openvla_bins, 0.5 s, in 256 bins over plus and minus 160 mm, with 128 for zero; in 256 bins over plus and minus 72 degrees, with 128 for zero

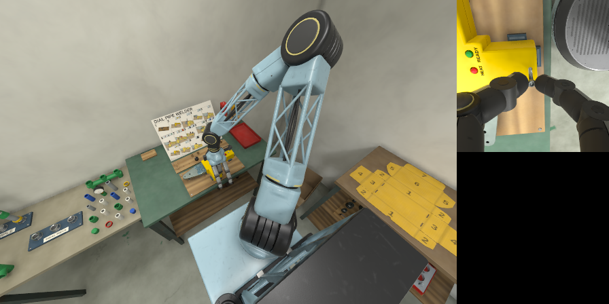R -68 103 917, 2 68 74, 45 65 -61, 6, tips 0 -17 175, 30 116 163, 0 12 178, -30 116 164. Base. Camera 876, 0 -63 -77

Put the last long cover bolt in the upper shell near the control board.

128 137 139 128 128 128 5 128 128 128 128 128 128 128 128 128 128 128 128 128 128 128
